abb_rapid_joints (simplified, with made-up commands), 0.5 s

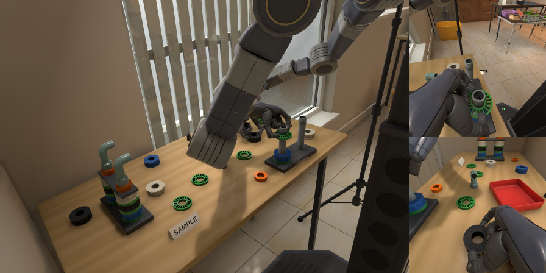R joints 24 45 -71 34 96 -84 -70, 412 -104 16, -59 10 -80, 17 98 0, 31, tips 16 16 113, 15 79 114, 6 45 63, -10 42 56, -22 42 51. L joints 40 29 -90 91 78 -82 -31, 229 -29 117, -60 1 -80, 0 100 0, 30, tips 16 -16 110, 16 -77 110, 6 -45 63, -11 -43 56, -22 -42 51. Torso joints 657. Base. Camera -208 634 534, 70 -54 -46, -65 -76 -9
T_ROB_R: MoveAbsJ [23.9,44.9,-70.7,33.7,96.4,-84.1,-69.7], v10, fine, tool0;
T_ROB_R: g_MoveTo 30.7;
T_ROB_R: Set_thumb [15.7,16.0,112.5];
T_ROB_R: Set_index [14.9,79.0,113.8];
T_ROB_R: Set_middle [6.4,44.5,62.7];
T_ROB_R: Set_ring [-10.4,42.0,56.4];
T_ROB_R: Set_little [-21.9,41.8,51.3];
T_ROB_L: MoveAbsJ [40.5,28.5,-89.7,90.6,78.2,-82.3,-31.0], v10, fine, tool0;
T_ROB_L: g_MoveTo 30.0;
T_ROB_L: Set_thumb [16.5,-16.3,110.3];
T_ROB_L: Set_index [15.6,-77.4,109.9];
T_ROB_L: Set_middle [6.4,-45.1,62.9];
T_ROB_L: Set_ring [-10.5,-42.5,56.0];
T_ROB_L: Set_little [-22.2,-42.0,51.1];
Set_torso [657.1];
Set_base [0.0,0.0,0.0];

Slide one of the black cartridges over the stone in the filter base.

T_ROB_R: MoveAbsJ [24.0,44.9,-70.7,33.8,96.4,-84.1,-69.7], v10, fine, tool0;
T_ROB_R: g_MoveTo 15.9;
T_ROB_R: Set_thumb [16.4,24.8,111.0];
T_ROB_R: Set_index [16.1,69.5,112.5];
T_ROB_R: Set_middle [6.4,44.4,62.7];
T_ROB_R: Set_ring [-10.7,42.1,56.2];
T_ROB_R: Set_little [-21.5,41.8,51.3];
T_ROB_L: MoveAbsJ [40.1,25.7,-92.0,80.0,77.2,-77.2,-40.6], v150, fine, tool0;
T_ROB_L: g_MoveTo 15.4;
T_ROB_L: Set_thumb [16.4,-18.2,110.4];
T_ROB_L: Set_index [15.6,-75.2,109.8];
T_ROB_L: Set_middle [6.4,-44.4,62.7];
T_ROB_L: Set_ring [-10.7,-42.7,55.7];
T_ROB_L: Set_little [-21.6,-41.7,51.2];
Set_base [0.0,-0.1,0.0];
